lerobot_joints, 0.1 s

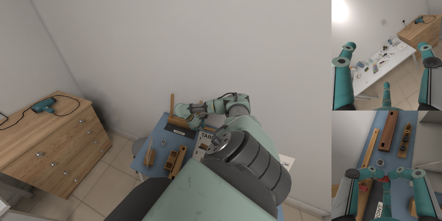R joints 26 71 -56 90 99 -125 -26, 240 -612 136, -50 -44 -75, -13 89 -43, 11, tips 0 -15 132, 10 6 131, -12 7 132. L joints 157 25 67 117 -35 -145 7, 215 592 665, 95 9 -30, 8 -100 -4, 142, tips 0 82 147, 71 -41 147, -71 -41 147. Torso joints 487. Base. Head -48 43. Camera 79 -63 789, 49 -55 -68, -74 -67 0
{"right_j1.pos": 25.9, "right_j2.pos": 71.3, "right_j3.pos": -56.4, "right_j4.pos": 90.0, "right_j5.pos": 99.2, "right_j6.pos": -125.2, "right_j7.pos": -26.2, "right_grip.pos": 8, "right_thumb_x.pos": 0.0, "right_thumb_y.pos": -14.8, "right_thumb_z.pos": 131.9, "right_index_x.pos": 10.0, "right_index_y.pos": 6.0, "right_index_z.pos": 131.2, "right_middle_x.pos": -12.4, "right_middle_y.pos": 7.5, "right_middle_z.pos": 131.9, "left_j1.pos": 157.1, "left_j2.pos": 24.5, "left_j3.pos": 67.4, "left_j4.pos": 116.8, "left_j5.pos": -35.4, "left_j6.pos": -144.7, "left_j7.pos": 6.6, "left_grip.pos": 100, "left_thumb_x.pos": 0.0, "left_thumb_y.pos": 82.0, "left_thumb_z.pos": 146.6, "left_index_x.pos": 71.1, "left_index_y.pos": -41.0, "left_index_z.pos": 146.5, "left_middle_x.pos": -71.1, "left_middle_y.pos": -41.0, "left_middle_z.pos": 146.5, "t1.pos": 487.2, "forward.pos": 0.0, "left.pos": 0.0, "turn_left.pos": 0.0, "pan.pos": -48.1, "tilt.pos": 42.7}

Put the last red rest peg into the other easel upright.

{"right_j1.pos": 32.2, "right_j2.pos": 64.7, "right_j3.pos": -56.5, "right_j4.pos": 85.5, "right_j5.pos": 95.9, "right_j6.pos": -129.5, "right_j7.pos": -17.6, "right_grip.pos": 0, "right_thumb_x.pos": 0.0, "right_thumb_y.pos": -11.2, "right_thumb_z.pos": 129.9, "right_index_x.pos": 7.9, "right_index_y.pos": 4.6, "right_index_z.pos": 129.5, "right_middle_x.pos": -8.2, "right_middle_y.pos": 4.4, "right_middle_z.pos": 129.1, "left_j1.pos": 157.1, "left_j2.pos": 24.5, "left_j3.pos": 67.4, "left_j4.pos": 116.8, "left_j5.pos": -35.5, "left_j6.pos": -144.7, "left_j7.pos": 6.6, "left_grip.pos": 100, "left_thumb_x.pos": 0.0, "left_thumb_y.pos": 82.0, "left_thumb_z.pos": 146.6, "left_index_x.pos": 71.1, "left_index_y.pos": -41.0, "left_index_z.pos": 146.5, "left_middle_x.pos": -71.1, "left_middle_y.pos": -41.0, "left_middle_z.pos": 146.5, "t1.pos": 487.2, "forward.pos": 0.1, "left.pos": 0.0, "turn_left.pos": 0.0, "pan.pos": -48.0, "tilt.pos": 42.7}
